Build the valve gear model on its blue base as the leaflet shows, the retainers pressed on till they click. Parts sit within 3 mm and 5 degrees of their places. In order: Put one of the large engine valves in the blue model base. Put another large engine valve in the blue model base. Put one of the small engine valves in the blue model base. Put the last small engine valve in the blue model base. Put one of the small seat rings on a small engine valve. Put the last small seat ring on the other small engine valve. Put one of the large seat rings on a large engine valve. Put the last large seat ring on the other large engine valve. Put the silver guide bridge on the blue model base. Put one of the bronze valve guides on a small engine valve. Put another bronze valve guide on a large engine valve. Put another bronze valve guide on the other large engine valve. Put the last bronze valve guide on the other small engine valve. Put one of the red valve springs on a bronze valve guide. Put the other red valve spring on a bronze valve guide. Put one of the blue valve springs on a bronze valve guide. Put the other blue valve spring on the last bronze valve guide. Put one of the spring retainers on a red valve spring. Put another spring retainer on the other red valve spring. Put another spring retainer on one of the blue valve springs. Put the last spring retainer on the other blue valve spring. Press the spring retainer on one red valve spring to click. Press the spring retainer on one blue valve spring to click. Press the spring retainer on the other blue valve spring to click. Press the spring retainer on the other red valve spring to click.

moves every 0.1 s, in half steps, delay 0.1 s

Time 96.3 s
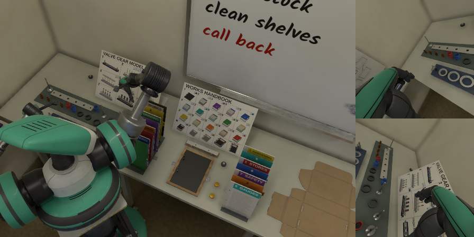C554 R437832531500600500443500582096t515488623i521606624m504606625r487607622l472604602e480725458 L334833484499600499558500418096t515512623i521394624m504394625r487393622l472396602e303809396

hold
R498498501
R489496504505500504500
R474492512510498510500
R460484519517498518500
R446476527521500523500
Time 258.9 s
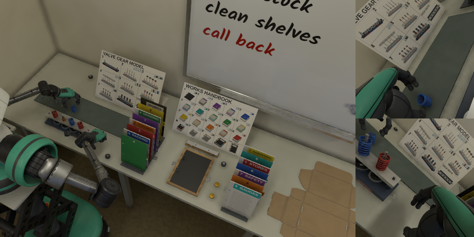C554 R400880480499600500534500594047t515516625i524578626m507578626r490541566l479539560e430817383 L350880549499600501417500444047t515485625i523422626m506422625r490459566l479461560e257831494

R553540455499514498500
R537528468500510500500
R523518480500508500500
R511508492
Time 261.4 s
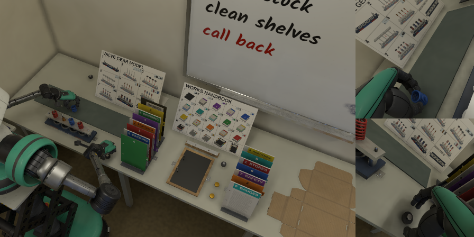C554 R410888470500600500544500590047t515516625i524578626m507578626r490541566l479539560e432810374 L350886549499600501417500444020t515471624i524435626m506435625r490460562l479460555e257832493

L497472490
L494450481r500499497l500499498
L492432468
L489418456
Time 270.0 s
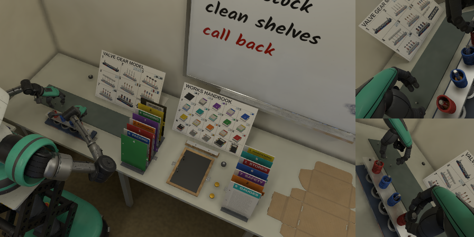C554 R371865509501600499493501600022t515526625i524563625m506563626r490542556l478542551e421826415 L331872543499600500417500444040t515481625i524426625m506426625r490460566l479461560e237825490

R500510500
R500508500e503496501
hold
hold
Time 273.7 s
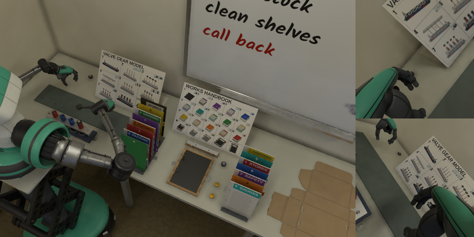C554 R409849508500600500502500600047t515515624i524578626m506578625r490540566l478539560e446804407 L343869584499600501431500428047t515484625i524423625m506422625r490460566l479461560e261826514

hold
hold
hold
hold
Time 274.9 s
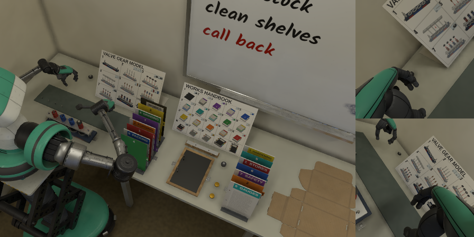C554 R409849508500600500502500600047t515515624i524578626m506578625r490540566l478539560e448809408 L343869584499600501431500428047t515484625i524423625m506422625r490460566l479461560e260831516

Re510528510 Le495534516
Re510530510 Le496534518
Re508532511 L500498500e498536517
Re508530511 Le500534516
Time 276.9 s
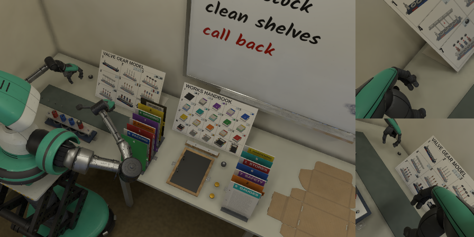C554 R410849508500600500502500600047t515516624i524578626m506578625r490540566l478539560e452823413 L350875596499600500432499427047t515484625i524423625m506422625r490460566l479461560e270847527

L546544584
L540538574503496501500
L533532561
L524522544504498500500
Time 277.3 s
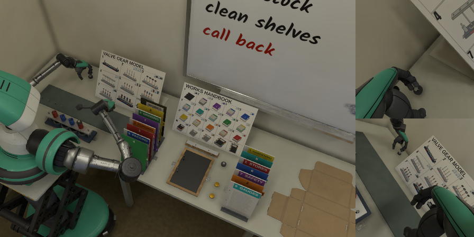C554 R410849508500600500502500600047t515516624i524578626m506578625r490540566l478539560e452823413 L359885613499600499434498425047t515484625i524423625m506422625r490460566l479461560e289841532

L514514526504498500500
L505506513
hold
hold
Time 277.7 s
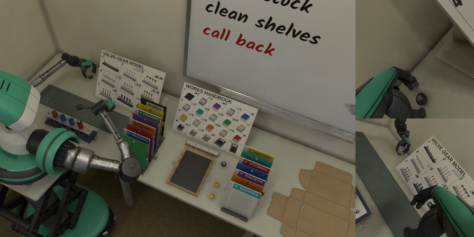C554 R410849508500600500502500600047t515516624i524578626m506578625r490540566l478539560e452823413 L363888620499600500435499424047t515484625i524423625m506422625r490460566l479461560e299835534

hold
L500510500t500496500i500503500m500503500
L501520502t500494500i500505500m500505500
L500524500499498498500i500505500
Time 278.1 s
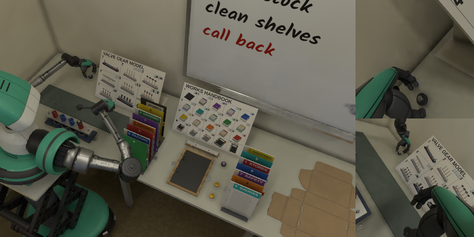C554 R410849508500600500502500600047t515516624i524578626m506578625r490540566l478539560e452823413 L363889620499600501435500424046t515484625i524423625m506422625r490460566l479461560e299835533

L500520500t500495500i500505500m500505500
L500516500t500495500i500505500m500505500
L500506500t500495500i500505500m500505500
Lt500495500i500505500m500505500
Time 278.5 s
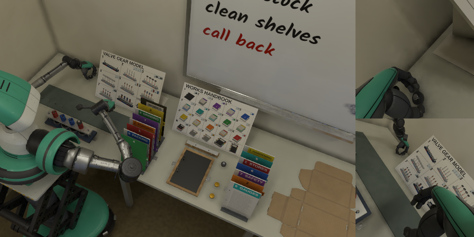C554 R410850508500600500502500600047t515516624i524578626m506578625r490540566l478539560e452823413 L363893620499600500435500424033t515477625i524430625m506429625r490460566l479461560e301835533

Lt500495499i500505500m500505500
L500502500t500494499i500505500m500505500
Lt500499500i500503500m500502500
Lt500495499m500501499r500500499l500500499
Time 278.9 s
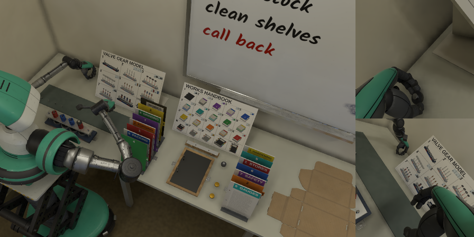C554 R410849508500600500502500600047t515516624i524578626m506578625r490540566l478539560e452823413 L363894620499600500435500424024t515473625i524435626m506434625r490460566l479461560e301835533

Lt501491498i499503499m500503499r500500497l500500498
Lt501488497i499504498m500504498l501500497
Lt501488497i499505498m500505498r500500497
R500498500 L498498501r500500497l501499497
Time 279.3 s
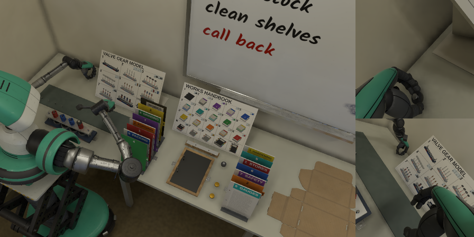C554 R410850508500600500502500600047t515516624i524578626m506578625r490540566l478539560e452823413 L363894620499600500435500424022t515472624i524435625m506434625r490460564l479461558e301835533

R503492501500504500500 L496490497r500500497
R507482501500508500500 L493476492r500500497l500500498
R512468500500514500500 L480460479502498499500r500500497l500500498
R519456501500520500500 L466448462500494500500
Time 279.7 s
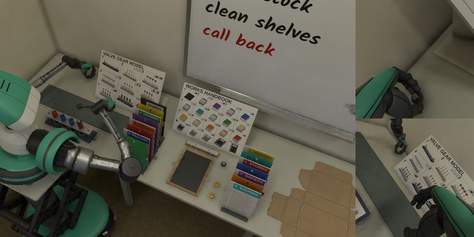C554 R410848508500600500505500600047t515516624i524578626m506578625r490540566l478539560e452823413 L362891619499600500435500424022t515472624i524435625m506434625r490460561l479460555e298837533

R526442502500526500500 L449444448500492500500r500499497l500499498
R531434503500530500500 L440444437500492500500
R531428503499532498500 L435446431498492501500e404520482
R532428505497534499500 L435446431497492499500r500499499l500499499e411508483
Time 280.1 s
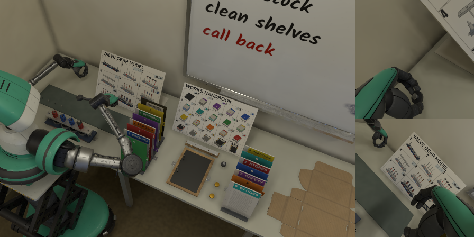C554 R416836509499600501523499597047t515516624i524578626m506578625r490540566l478539560e453822418 L352880609499600502439501420022t515472624i524435625m506434625r490459558l479460553e279845530

R532428505498534501500 L436446432497490499500e418502479
R531430503500532500500e502470542 L436446432496490502500
R529438503499528498500e506460531 L440448435496492502500r499499499l500499499
R523450501499524498500e504460523 L446454443498492501500
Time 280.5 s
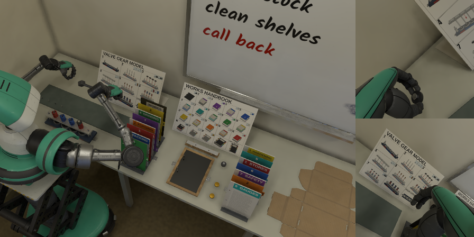C554 R423821510499600500547500589047t515516624i524578626m506578625r490541566l478539560e453818428 L339869594499600502445501416022t515472624i524435625m506434625r490459557l478459552e260846525

R517464502500516500500e502470512 L460466460
R512476500500510500500e501478506 L475478475497498499500
Re501490502 L488490486
L495496496498498501500
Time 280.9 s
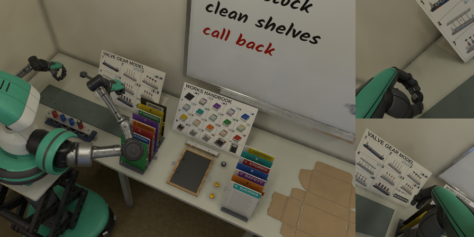C554 R427812510499600500558500582047t515516624i524578626m506578625r490540566l478539560e454811432 L330861585499600502448501414022t515472624i524435625m506434625r490458556l478458551e250844522

R500500500
hold
hold
B499495500
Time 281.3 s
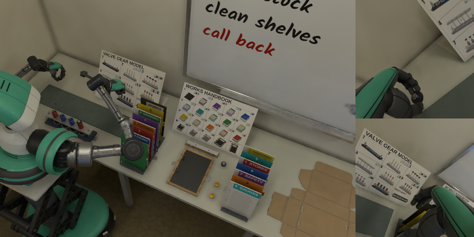C554 R427812510499600500558500581047t515516624i524578626m506578625r490540566l478539560e454811432 L329861585499600501449501414022t515472624i524435625m506434625r490458556l478458551e250844522

B496487500
B492478500
B489470500
B486462501
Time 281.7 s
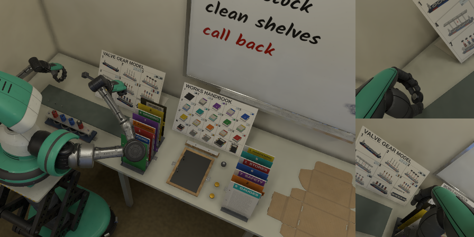C554 R430812507499600500558501581047t515516624i524578626m506578625r490541566l478539560e458811428 L333861581499600501449500414022t515472624i524435625m506434625r490458556l478458551e254844518

B484457501
B483454500
B483452500
B483452501
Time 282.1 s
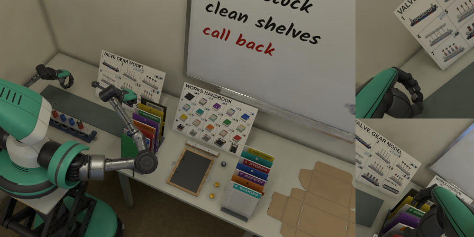C554 R444812492499600500558500581047t515516624i524578626m506578625r490541566l478539560e471811414 L346861567499600501449500414022t515472624i524435625m506434625r490458556l478458551e267844504

B484454501
B485458500
B487463500
B489471500
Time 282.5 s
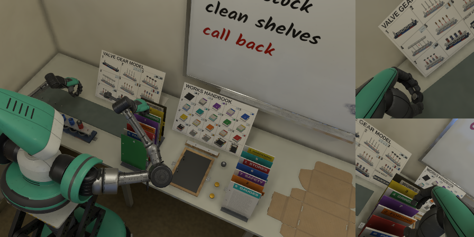C554 R459812478499600500558500581047t515516624i524578626m506578625r490541566l478539560e486811400 L361861552499600501449500414022t515472624i524435625m506434625r490458556l478458551e282844489

B492480500
B496489500
hold
hold
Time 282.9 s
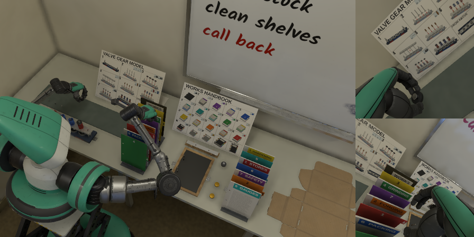C554 R466812470499600501558500582047t515516624i524578626m506578625r490541566l478539560e493811393 L368860545499600501449501414022t515472624i524435625m506434625r490458556l478458551e289844482

hold
hold
hold
R514502497500504500500e503492485 L495494496
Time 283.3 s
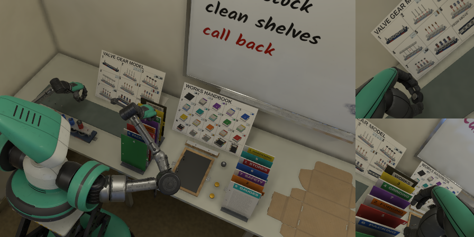C554 R466812471499600500558500582047t515516624i524578626m506578625r490540566l478539560e493811393 L368861545499600501449500414022t515472624i524435625m506434625r490458556l478458551e289844482

R530508497500510500500e505484468 L485490494
R553514494500518500500e506488456 L466488484500498500500
R576518488500524500500 L447490474497496499500
R593524486500528500500 L428496464497494499500
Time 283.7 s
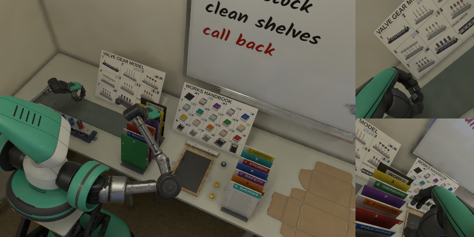C554 R472814470499600500564501577047t515516624i524578626m506578625r490541566l478539560e494809387 L364859544499600501450501413022t515472624i524435625m506434625r490458556l478458551e285843481

R600526487502530499500 L414502458497494499500
R596530489502530499500 L410506456497494499500e413460431
R590536490502530499500 L414506456496496500500e437492423
R587546492499528498500 L421510459496496500500e466524421
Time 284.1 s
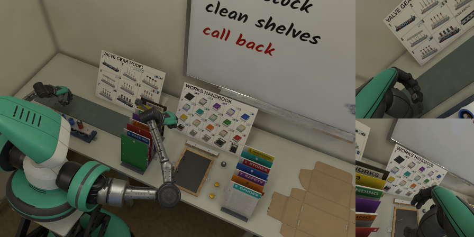C554 R493820467499600501579500562047t515516624i524578626m506578625r490541566l478539560e494809377 L347859535500600500454500411022t515472624i524435625m506434625r490458556l478458551e268836469

R587556493499528498500 L431512465496496500500
R586564494500528500500 L448512476496496502500
R583568493502528499500 L467508486
R583570493501528497500 L483506493
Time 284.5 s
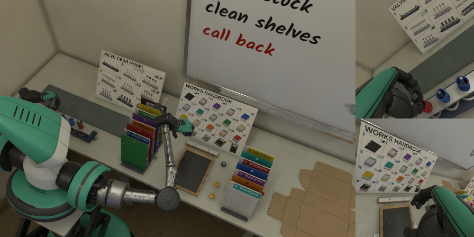C554 R512831465499600500590501544047t515516624i524578626m506578625r490541566l478539560e493810373 L333861528501600498456499410022t515472624i524435625m506434625r490458556l478458551e263842454

R583570493499528498500
R584568495500528500500
R584570495502528499500
R581570494501528497500
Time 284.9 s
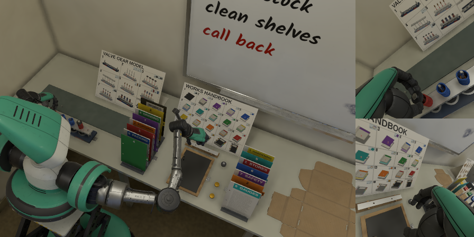C554 R530846463499600500597501524047t515516624i524578626m506578625r490541566l478539560e493813374 L331862527500600498456498410022t515472624i524435625m506434625r490458556l478458551e262843451

R581568494501528497500
R582568496500528500500
R582570496500528500500 Lt502489498i499506499r500499500
R578574496501526497500
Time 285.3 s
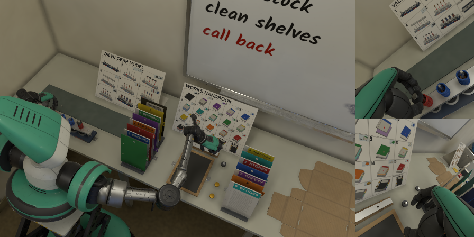C554 R548861461499600500600501503047t515516624i524578626m506578625r490541566l478539560e493819380 L331862527500600497456498410022t515472624i524435625m506434625r490458556l478458551e262843452

R571576496501524497500
R562576496501518497500
R549574498501514497500
R534562500501510497500
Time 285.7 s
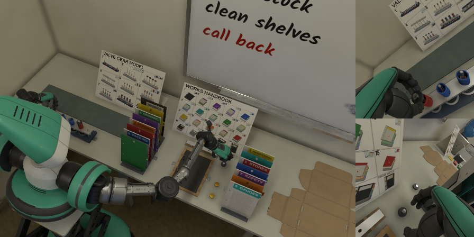C554 R564877460499600500599501486047t515516624i524578626m506578625r490541566l478539560e491825392 L331862527500600497456498410022t516472625i524435626m506434625r490457556l478458551e262843452

R519542501
R508522502499502498500
hold
hold
